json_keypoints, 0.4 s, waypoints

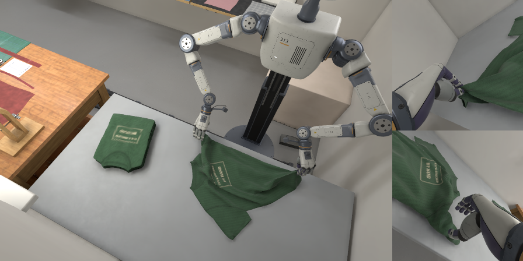R 435 -272 64, 14 2 -99, 98 12 14, 55, tips 15 12 124, 21 81 125, 4 81 125, -12 82 122, -28 84 109. L 429 298 107, 22 14 -97, -82 -50 -26, 0, tips 16 -37 125, 21 -51 126, 9 -51 126, -13 -47 122, -28 -49 109. Base. Camera 1159 -1 1299, -50 -22 -84, -45 89 4
{"right": {"points": [418.2, -273.9, 183.4, 398.0, -276.5, 59.4, 471.2, -267.3, 69.6], "thumb": [15.0, 11.9, 124.5], "index": [20.7, 81.3, 125.3], "middle": [4.4, 81.5, 125.4], "ring": [-12.2, 81.7, 121.8], "little": [-27.7, 83.9, 109.3]}, "left": {"points": [402.9, 281.4, 222.5, 420.9, 293.1, 104.0, 437.4, 303.2, 109.2], "thumb": [16.2, -37.4, 125.2], "index": [21.1, -51.4, 126.0], "middle": [8.5, -51.3, 125.9], "ring": [-12.6, -46.9, 121.5], "little": [-27.9, -49.2, 109.1]}, "base": [0.0, 0.0, 0.000]}

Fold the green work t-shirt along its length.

{"right": {"points": [429.4, -273.6, 234.6, 407.7, -277.8, 111.0, 480.3, -264.6, 120.1], "thumb": [14.7, 11.8, 124.5], "index": [20.8, 81.5, 125.5], "middle": [4.5, 81.2, 125.4], "ring": [-12.1, 81.9, 121.6], "little": [-27.1, 83.4, 109.1]}, "left": {"points": [402.8, 281.4, 222.6, 420.9, 293.1, 104.1, 437.4, 303.2, 109.3], "thumb": [21.2, -80.7, 100.4], "index": [18.5, -25.5, 113.3], "middle": [4.7, -37.9, 118.4], "ring": [-12.6, -46.9, 121.1]}, "base": [-0.1, 0.1, 0.000]}
